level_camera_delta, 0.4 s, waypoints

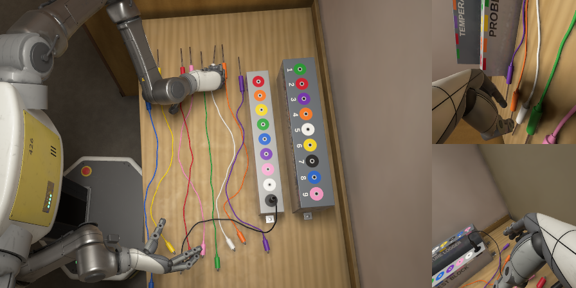R -104 1247 59, 56 50 66, 76 0 -65, 104, tips 9 -10 133, 25 112 135, 7 113 135, -11 113 131. L -20 1409 597, 7 69 72, -100 0 9, 13, tips 15 -30 134, 16 -71 135, 7 -47 80, -11 -44 71. Base. Camera 1460, -1 97 24, 100 1 0

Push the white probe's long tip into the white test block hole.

R500500500500500500500i500500500m500500500r500500500 L502531499500499500499t500500500i499500500m500500500r500500500 B500500500
